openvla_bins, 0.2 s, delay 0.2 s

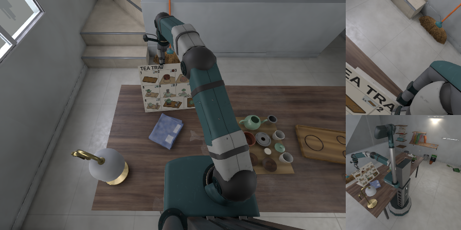R -65 -283 845, -1 86 50, -5 -50 86, 0, tips 14 41 125, 20 52 126, 4 54 124. Base. Head 0 60. Camera 848, 0 -50 -87

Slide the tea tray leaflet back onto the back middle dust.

125 128 128 128 128 128 0 128 128 128 128 128 128 128 128 128 128 128 128 128 128
